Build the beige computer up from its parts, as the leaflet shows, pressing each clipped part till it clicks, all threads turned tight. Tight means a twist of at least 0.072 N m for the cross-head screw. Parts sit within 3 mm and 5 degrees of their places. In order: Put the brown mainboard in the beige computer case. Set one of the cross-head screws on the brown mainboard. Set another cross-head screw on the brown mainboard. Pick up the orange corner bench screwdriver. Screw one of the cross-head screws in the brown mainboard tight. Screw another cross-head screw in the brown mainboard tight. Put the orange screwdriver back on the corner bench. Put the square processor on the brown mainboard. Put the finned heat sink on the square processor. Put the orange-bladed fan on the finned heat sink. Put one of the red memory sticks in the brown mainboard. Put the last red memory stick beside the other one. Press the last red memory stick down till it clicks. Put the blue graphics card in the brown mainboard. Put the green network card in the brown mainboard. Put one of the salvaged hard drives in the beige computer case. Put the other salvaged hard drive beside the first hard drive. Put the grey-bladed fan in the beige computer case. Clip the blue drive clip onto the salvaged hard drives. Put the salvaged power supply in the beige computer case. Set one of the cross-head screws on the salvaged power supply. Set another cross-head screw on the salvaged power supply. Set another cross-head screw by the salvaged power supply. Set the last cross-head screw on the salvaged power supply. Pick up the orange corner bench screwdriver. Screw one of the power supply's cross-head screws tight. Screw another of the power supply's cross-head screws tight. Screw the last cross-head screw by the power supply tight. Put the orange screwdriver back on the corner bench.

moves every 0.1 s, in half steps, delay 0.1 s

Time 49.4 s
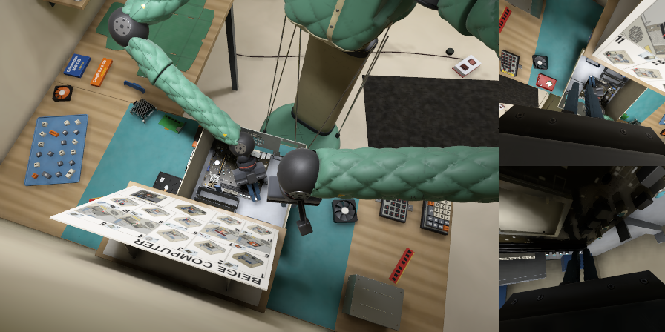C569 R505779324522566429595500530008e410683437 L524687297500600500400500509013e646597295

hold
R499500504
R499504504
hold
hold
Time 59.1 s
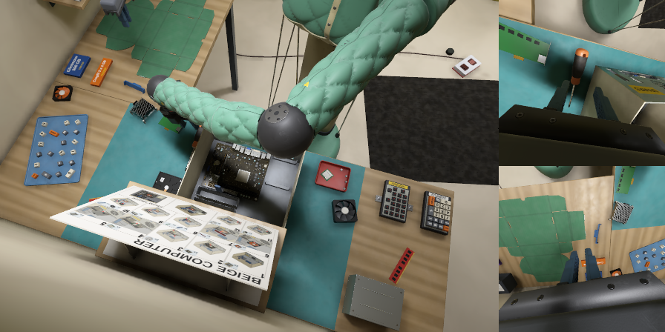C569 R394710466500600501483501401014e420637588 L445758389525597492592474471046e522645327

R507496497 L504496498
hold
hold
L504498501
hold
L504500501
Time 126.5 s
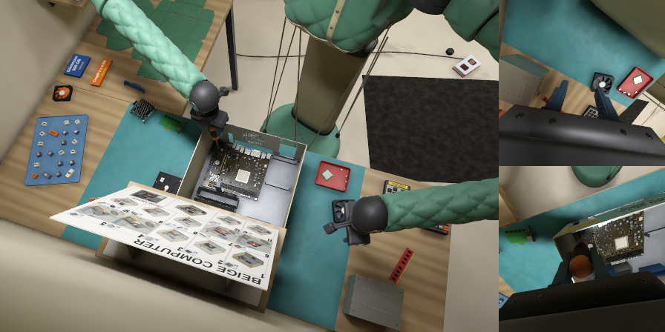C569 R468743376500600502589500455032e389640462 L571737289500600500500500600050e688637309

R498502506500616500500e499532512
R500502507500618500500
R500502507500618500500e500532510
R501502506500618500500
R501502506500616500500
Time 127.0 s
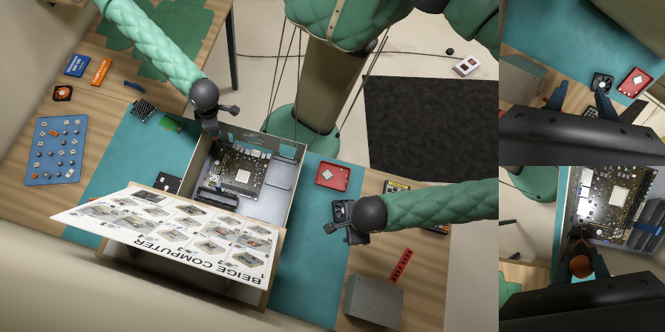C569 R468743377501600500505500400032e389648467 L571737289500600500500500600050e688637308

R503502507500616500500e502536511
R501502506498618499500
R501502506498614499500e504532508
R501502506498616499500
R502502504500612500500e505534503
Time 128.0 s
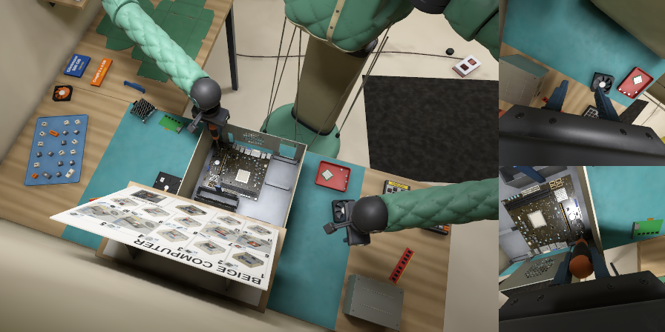C569 R469743377500600500411500545032e390664474 L571737289500600500500500600050e688637308

R502502501500618500500e510536500
R502502501498616499500
R502502501500618500500e511536502
R502502501499618502500
R500502500500614500500
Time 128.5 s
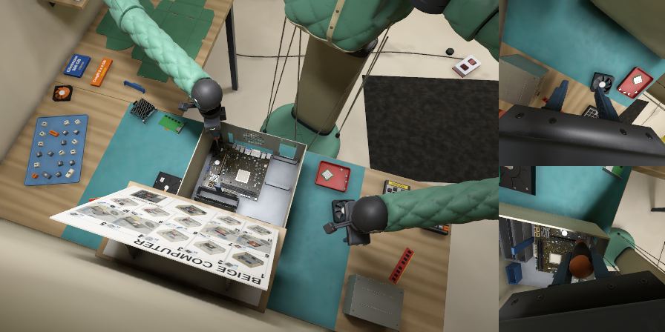C569 R470743377499600500497500600032e392673475 L571737289500600500500500600050e688637308

R499502502500580500500e510530500
R501502503500536500500
hold
hold
R499500504498484499500
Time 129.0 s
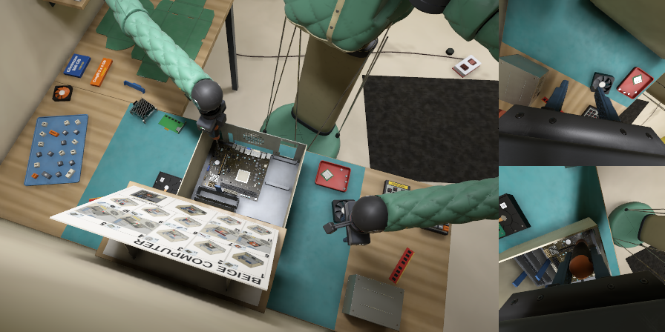C569 R470743376499600501542500591032e394678476 L571737289500600500500500600050e688637308

R499498504498472499500
R499492504
R501488503500490500500
R501490503500458500500e496480485
R501492506500414500500e492468483
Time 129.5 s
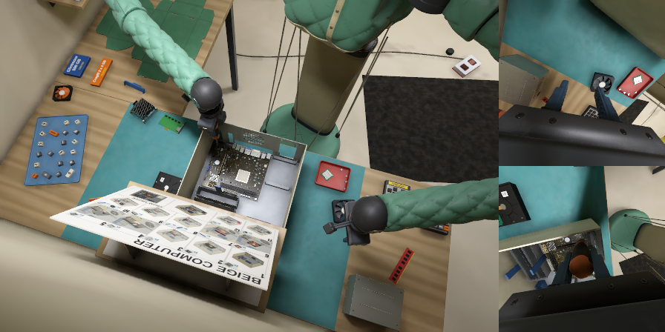C569 R470742377499600500526500596032e394677477 L571737289500600500500500600050e688637308

R499494504500392500500e492466483
R499496504500388500500
R498498506500384500500
R498498506500388500500e493470488
R498496506500386500500
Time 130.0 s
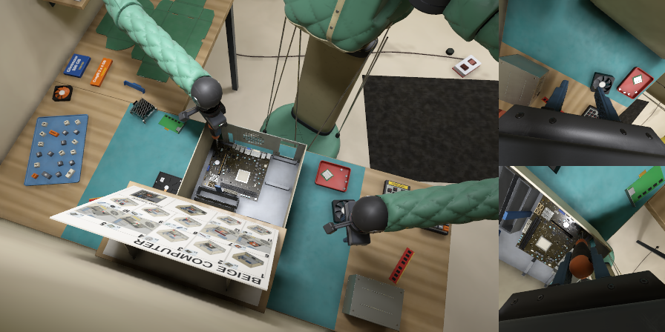C569 R470741377499600499434500575032e391669475 L571737289500600500500500600050e688637309

R497496505500384500500e494464484
R497498505500388500500
R498496503501386498500
R498496503501386498500e498470482
R497496501500386500500
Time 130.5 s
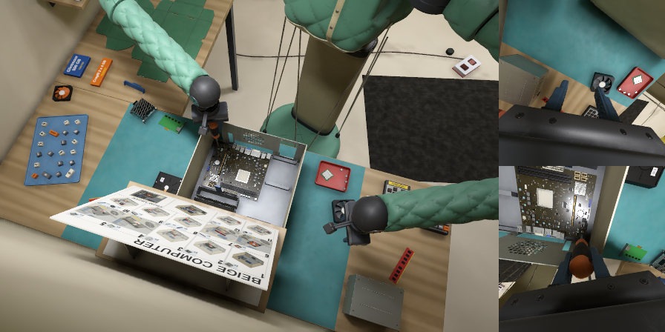C569 R469741378501600500402501481032e389661473 L571737289500600500500500600050e688637309

R497498501500384500500
R499498502500384500500e497468479
R499496502498388499500
R497496501498388499500
R497496501500386500500e502472475
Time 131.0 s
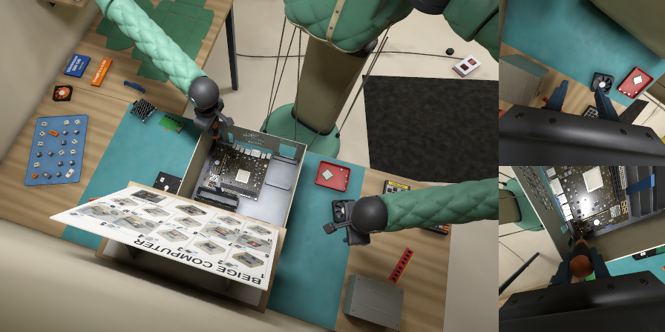C569 R468741377501600500467500406032e389652469 L571737289500600500500500600050e688637309

R499496502500386500500
R500496500500386500500
R502500501500388500500e502474475
R501496498498386499500
R502496501498386499500
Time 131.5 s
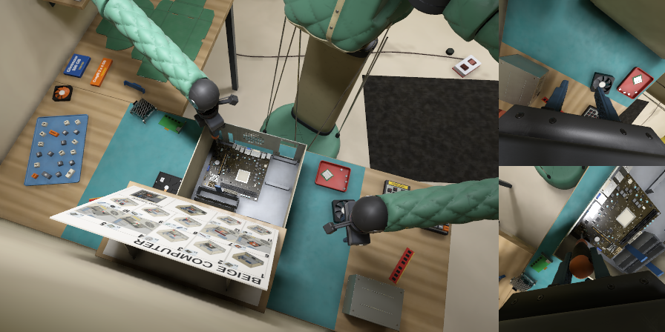C569 R468741376501600501564501423032e389645465 L571737289500600500500500600050e688637309

R501496503500390500500e505474475
R501498503500426500500
R501496503500470500500
hold
hold
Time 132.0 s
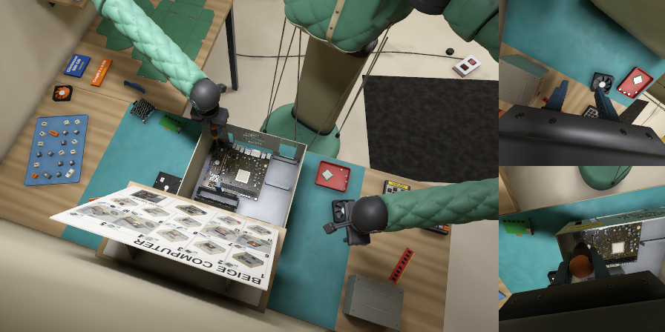C569 R469741376500600501597500477032e389639462 L571737289500600500500500600050e689637309

R499500502
R500502500
R502506501
R501508503500508500500
R499506504500546500500
R498502506500586500500
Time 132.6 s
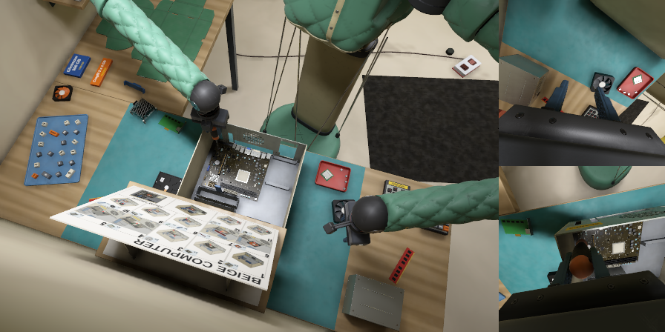C569 R469743376500600502597500474032e389640461 L571737289500600500500500600050e689637309

R498502506498610499500e501536513
R498502506498612499500
R500502507498616499500e502534511
R500502507500614500500
R501502506501616498500e502532508
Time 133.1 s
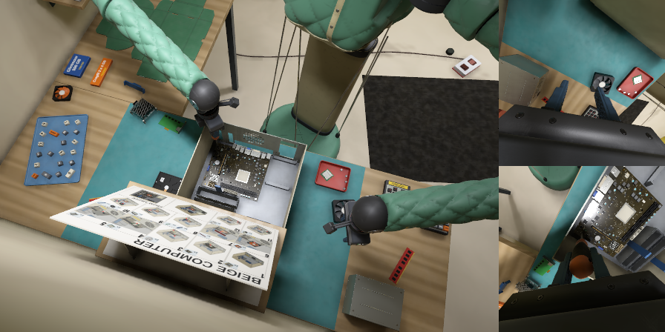C569 R468743377500600500540500408032e389647466 L571737289500600500500500600050e688637308

R501502506499618497500
R501502506498614499500
R501502506498614499500e504534508
R501502506499616497500
R502502504498616499500
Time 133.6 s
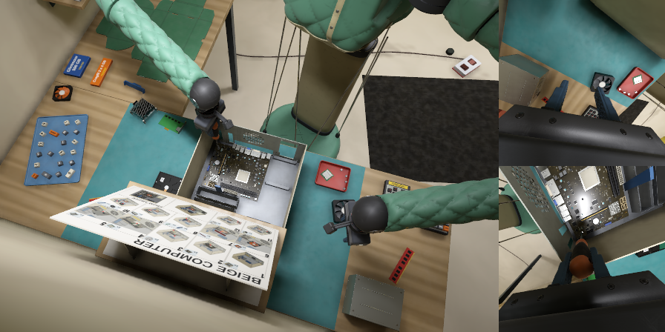C569 R469743377500600500442500419032e389655470 L571737289500600500500500600050e688637309

R504502505498616499500e507538507
R502502504498616499500
R503502502498616499500e507536504
R503502502498614499500
R503502502498616499500
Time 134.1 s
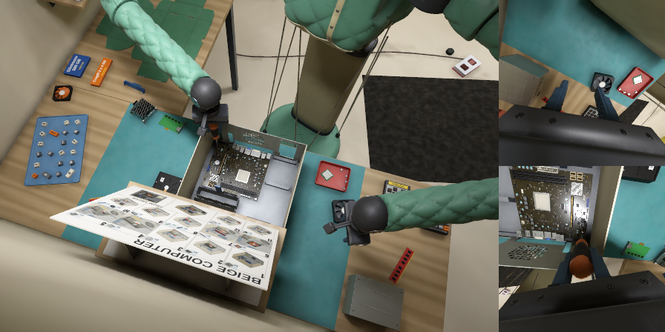C569 R469743377499600500400499508032e390663473 L571737289500600500500500600050e688637308

R502502501498616499500e509536504
R502502501498616499500
R502502501498610499500
R501502503498572499500
hold
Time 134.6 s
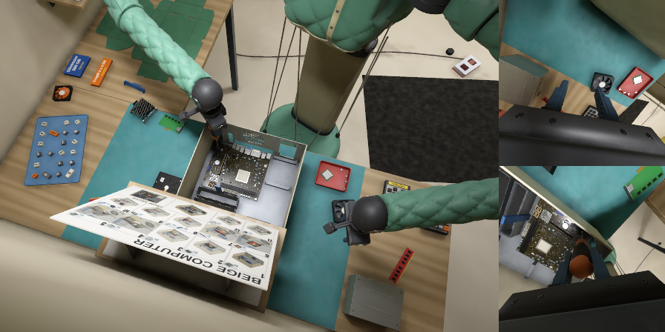C569 R470743377499600500454499589032e392672475 L571737289500600500500500600050e688637308

R501502503
hold
R501502503500510500500e501500491
R501502503498546499500e505512496
R499502502498576499500
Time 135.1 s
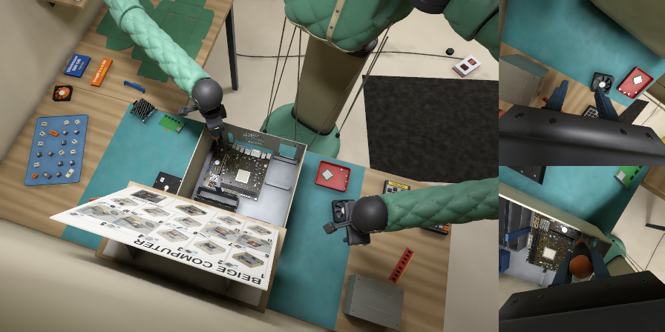C569 R470743377499600500470499595032e392673475 L571737289500600500500500600050e688637308

R501502503498562499500
hold
R501502503
hold
R501502503500504500500 L493496507502496501496
R501502503500490500500 L460490531508474503500
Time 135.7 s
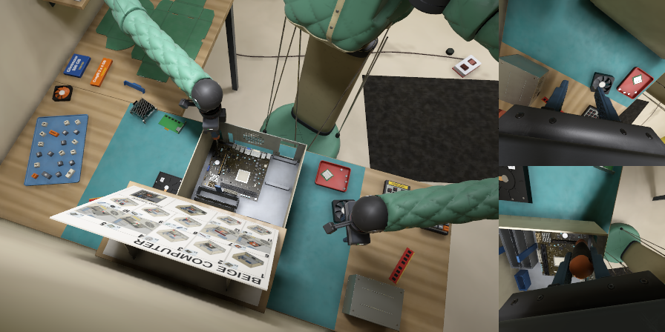C569 R470743377499600500500500600032e393676476 L571737289500600500500500600050e688637309

R499500504498474499500 L424484559515450503500e438504463
R498498503498470499500 L402480574519436503500e421502456
R498494503498478499500 L399478574519434503500
R501492503500486500500 L400478572520434506500
R502486501497494501500 L403478572520434506500e431516470
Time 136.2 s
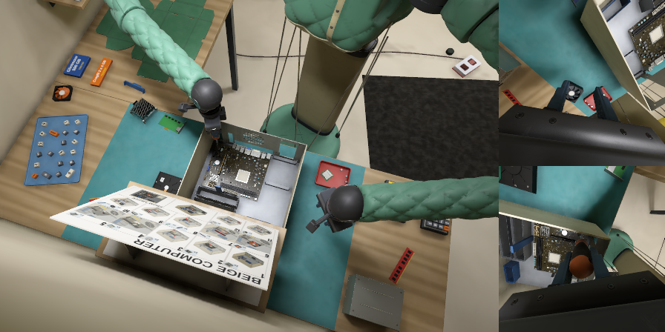C569 R469743377499600500482500598032e393675476 L552733303494599512459487590046e675638301

R505476496489494498500 L403478575521432505500e422510469
R504466491481492492500e493488522 L401478575522434503500e416512470
R502464487475492488500e493490536 L400478577524434500500e415516469
R501466484470490484500e493494546 L399478574526436498500e413518475
R505474482465488481500 L399478574527438496500e409522477
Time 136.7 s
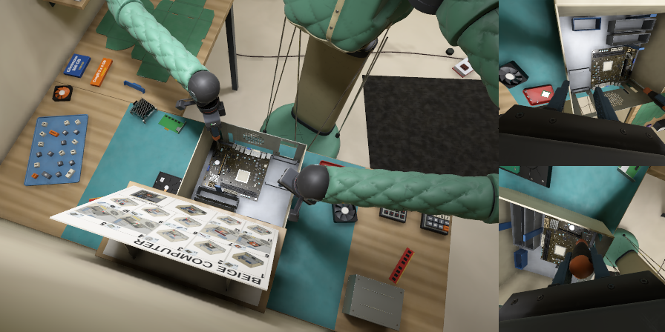C569 R470737374504599489476512596032e391672481 L527729321482595523416472547046e657641294

R506474477460486480500 L399478574531438494500e410524480
R507474476457486481500 L403480572533440494500e412524484
R507474476457486481500 L404480570533440494500e410522487
R507472476457486478500 L404478570532440492500e410522490
R508470477457484478500 L403476572534440492500e408522493
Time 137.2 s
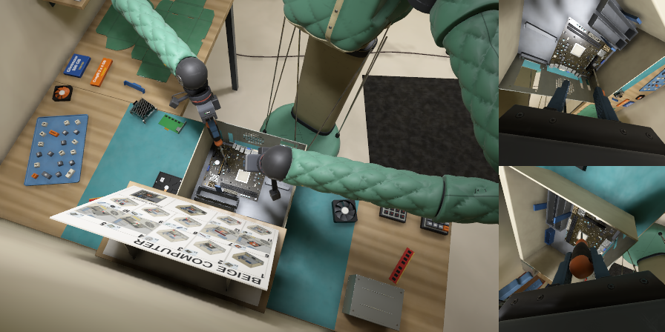C569 R472730368523588458470548582032e391673497 L500724340471589535404473488046e636645290

R507474478460486480500 L409480566532444492500
R505476482465490484500 L422484554528452495500
R503482488476492489500 L448488537519466496500
R504490493486496493500 L472490520511480498500
R507494497492498497500 L492494509504490501500
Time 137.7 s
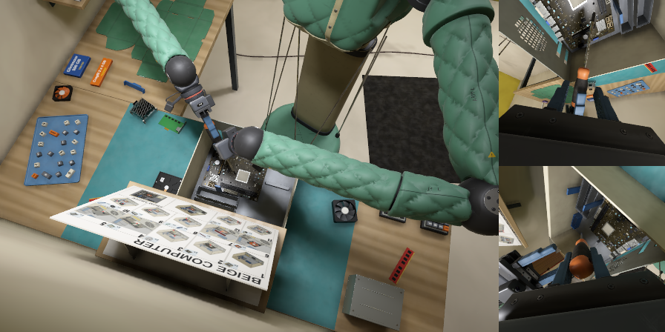C569 R472724363542565437471575559032e392675509 L478720355459581541419489442046e617649289

hold
hold
hold
hold
hold
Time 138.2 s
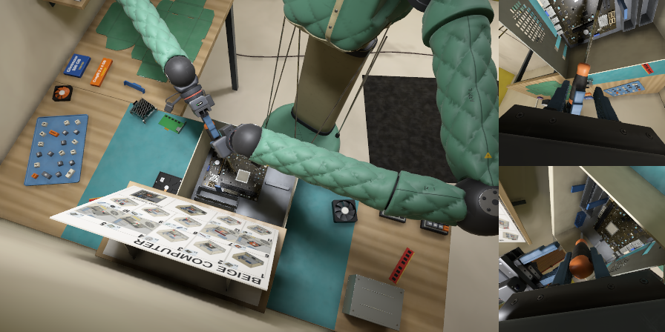C569 R473724362543563435472578556032e392675510 L477719356457580541422490438046e616650289

R506498499 L503498499
L507498497
hold
hold
hold
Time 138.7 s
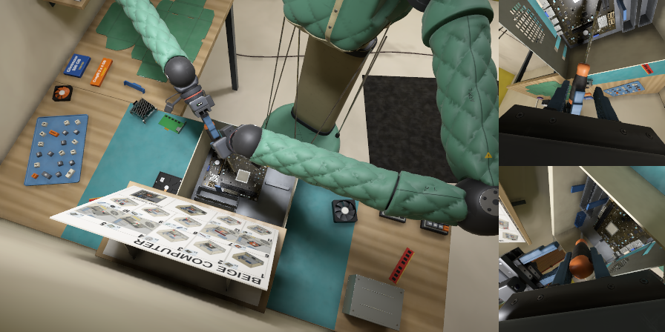C569 R473724362543563435472578556032e392676509 L477719356457580541422490438046e616650289

hold
R504498501e501494488 L495514511497496505500e487506505
Re502492487 L489528519494492508500
L487532523494490508500
L489528519494492506500
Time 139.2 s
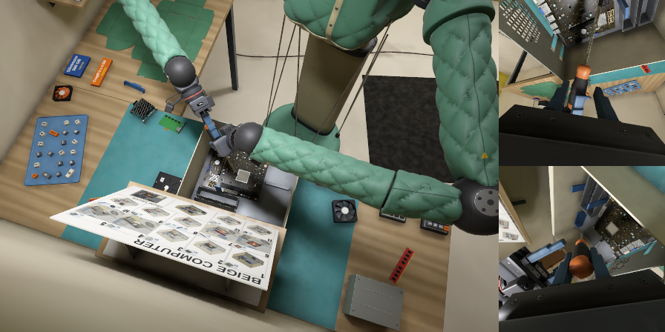C569 R473724362543563435472578556032e392674509 L475723358453580538425486436046e615650289

L490520515
L493516510499500502500
L497508505
R504496501
hold
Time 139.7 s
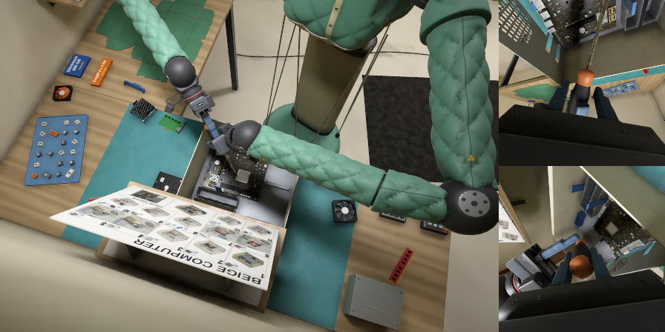C569 R473724362543563435472578556032e392674509 L473728361451580535426483434046e611655290

L503498502499500502460
L503498502499500502460
L504498501500500500460
hold
hold
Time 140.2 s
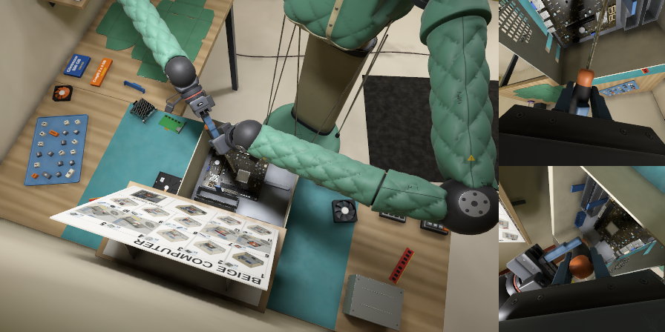C569 R473724362543563435472578556032e392674509 L473728361450580535426483434031e611655290

hold
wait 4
R503496502500500500518
hold
hold
hold
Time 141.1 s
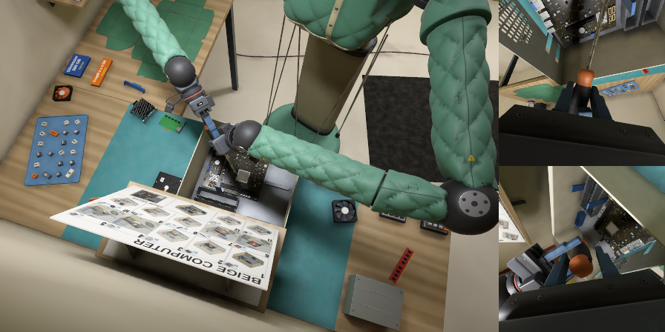C569 R473724362543563435472578557050e392674509 L473728361450580535426483434031e611655290

R497486512
R481464535
R467444552507498504500
R461436558515498513500
R459430554530494523500 L491498506492512502500
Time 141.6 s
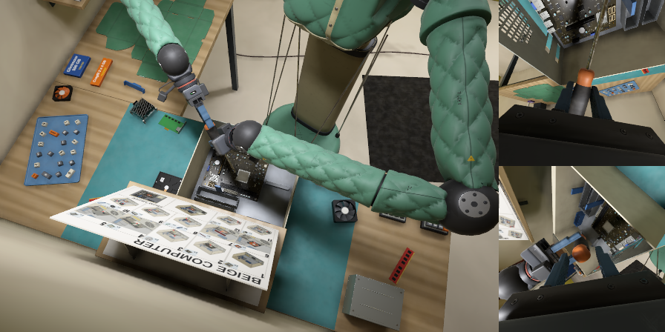C569 R468716370542565437470575559050e391668517 L473728361450580535426483434031e611655290

R456426550545492533500 L470502509475536505500e431482502
R456422547554490541500 L452504511461554507500e401466503
R451424547557490544500 L447504510459560506500e399464506
R450418548559490545500 L446502512459562506500e397468513
R452414552559492545500 L449502514462562506500e402470516
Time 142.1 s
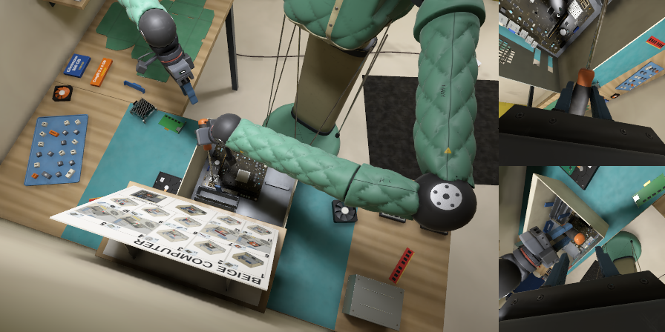C569 R455698383519595474447532579050e387650511 L462730363460586531409466475031e595649291

R466428542547494534500 L451502515462562506500e404472520
R487460523525496520500 L451500515463564504500e401470525
L451504515467566502500e406478528
R503496502 L449508514470566501500e404486534
L448522513471568500500
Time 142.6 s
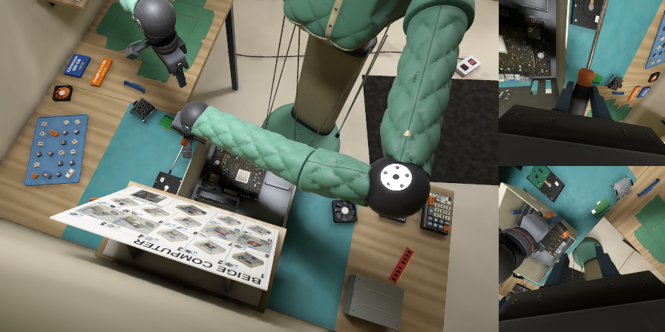C569 R448687390500600500441500581050e385639498 L448731367472593523415465540031e571640296

L448542513472568498500
L449556511478568497500
L451572512481572497500e407540555
L452580511482572495500e404544563
L451582512479570495500e408550568
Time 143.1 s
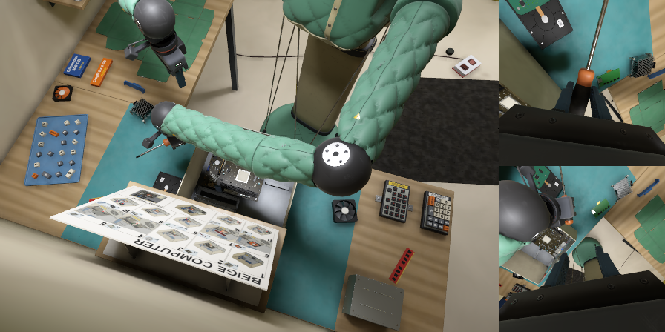C569 R448687390500600500441500581050e385639497 L433747370487598516458480588031e548643307

L449582514479570495500e408556575
L448582513482572495500e408558583
L452576511483566496500
L460572509485556497500
L475562505488538499500
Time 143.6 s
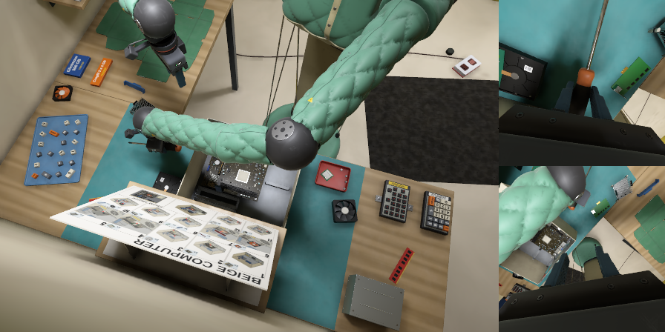C569 R448687390500600500441500581050e385639497 L419769373499600504517496598031e526654325

L489548502493518500500
L501534498497506501500e479536531
L504528501
L503522499
L503516502
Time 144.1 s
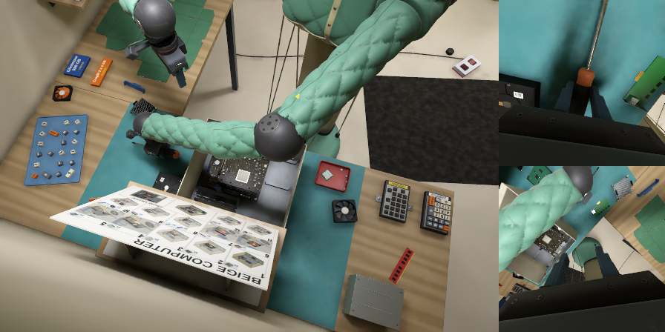C569 R448687390500600500441500581050e385639497 L417780373500600500530500595031e521662333

L502506501
L502500501
hold
hold
hold
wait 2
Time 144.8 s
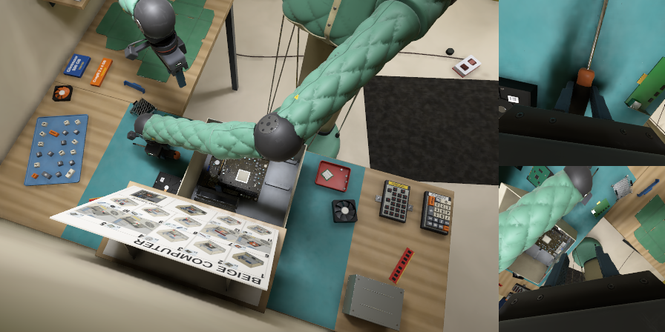C569 R448687390500600500441500581050e385639497 L417782373500600500530500595031e520664334

R504496501 L504494501
hold
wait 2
L503496499500500500515
hold
hold
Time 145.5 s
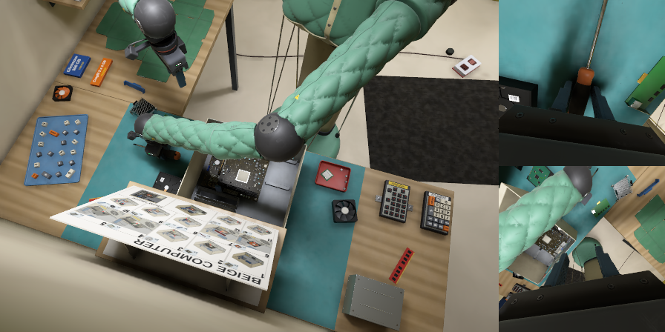C569 R448687390500600500441500581050e385639497 L417782373500600500530500595046e520664333

hold
R529508493500490500489 L503480502
R573526482500470500500 L502454501
R608540472500456500500e508528406 L515430488e505464482
R619544467500452500500e513530395 L540420474e524448461
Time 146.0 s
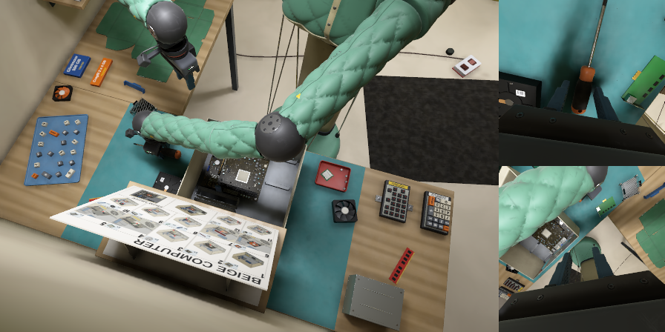C569 R457690387500600500430500572039e385641491 L417776373500600500530500595046e521662332

R621544468500450500500e518534391 L558412457e544442445
R619544470500450500500e524538393 L570410451e555444441
R618544471500450500500e531540393 L575410447e561446438
R616546475500452500500e536540394 L575412447e565446443
R617546473498452499500e544540392 L575414447e570448443
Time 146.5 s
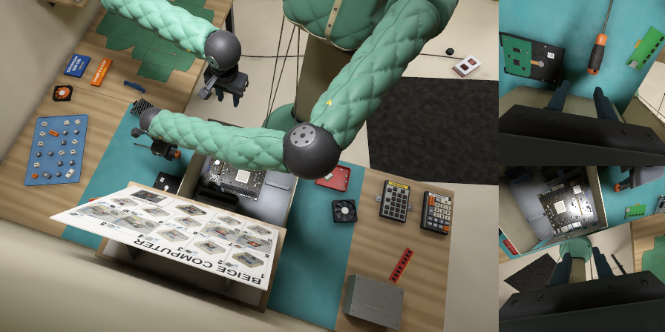C569 R488703379499600500406499534039e391648461 L432755361500600500530500595046e534643316

R616544472499452497500e550540394 L574414448e574450451
R618546471501450498500e557538391 L576412445e577450453
R617546470500450500500e563536393 L577412443e579450455
R616544472498452499500e567534401 L572418447e575456461
R616544472498452499500 L566426453e568462471
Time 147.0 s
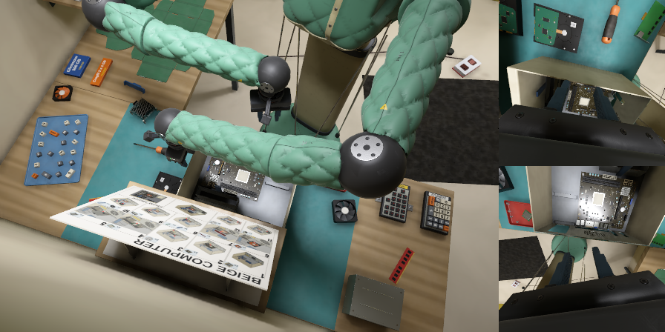C569 R517716371500600501400500490039e405658430 L451733347499600500530500595046e556626302

R614546474500452500500 L552440465
R611546471500454500500 L533462479
R608554472498458499500 L516480491
R600562471498464499500
R590574471498472499500
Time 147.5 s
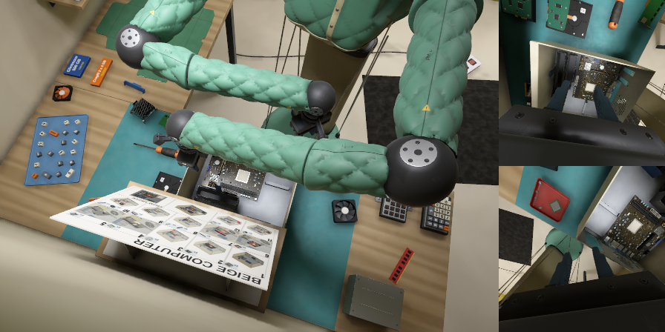C569 R547730363500600501413500451039e427666405 L461722339500600501530500595046e569618297

R581586470498480499500e572546457
R571592471498490499500e567550468
R565600469498496499500e566556477 L501496503
R556598470
R550592473
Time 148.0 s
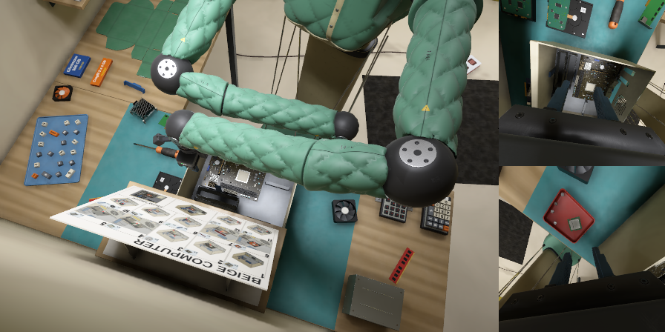C569 R567754354500600501420500440039e448679392 L461722339500600501530500595046e569618297

R535570480
R522546489
R509520497
hold
hold
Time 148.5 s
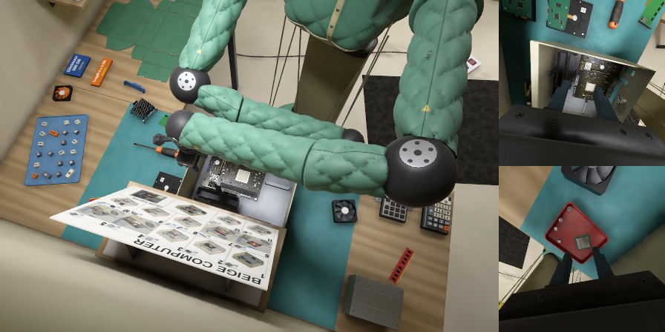C569 R574768350500600500420500440039e458689391 L461722339500600501530499595046e569618297

R499496502500500500500
hold
hold
L499498504
R497498505 L497498505
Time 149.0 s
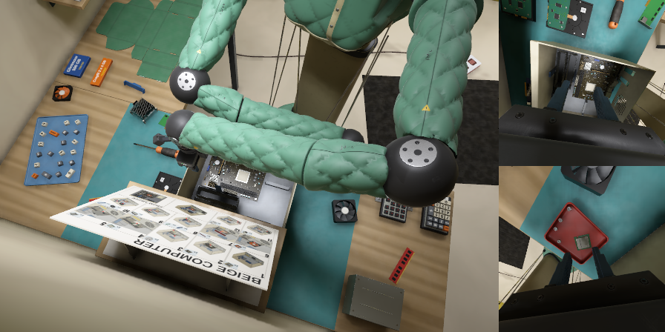C569 R574768350500600500420500440039e458689391 L461722339500600501530500595046e569618297

L496498507
R497498505
L499498504
hold
R501498503
R499518502
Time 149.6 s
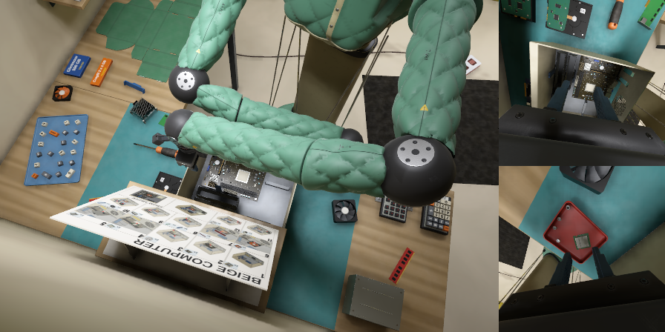C569 R573768350500600500420500440039e458689391 L460722340500600501530500595046e569618297

R498546499e507520507
R499560502e509524508
R501556503
R499540502
R498524503
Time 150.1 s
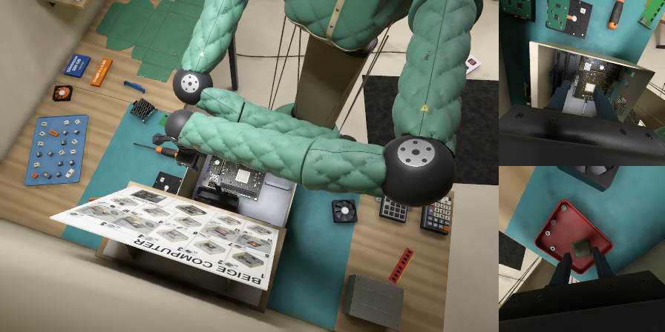C569 R573779349500600501420500440039e460693392 L460722340500600501530499595046e569618297

R499512504
R501502503
hold
R501496503500502500461
hold
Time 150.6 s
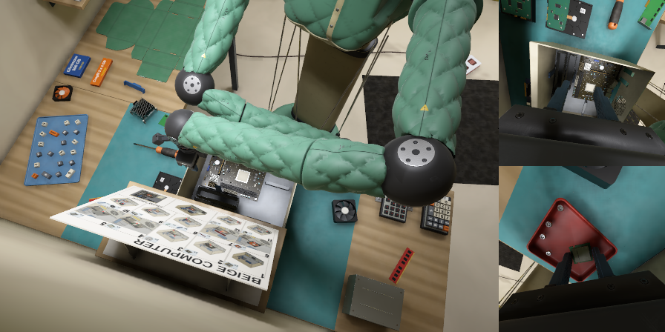C569 R573783349500600500420500440039e461695393 L460722340500600501530500595046e569618297

hold
hold
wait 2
R499470502497498501500 L523464487
R494440501497500501500 L546430468
R481412499500506500500 L560408458e578456481
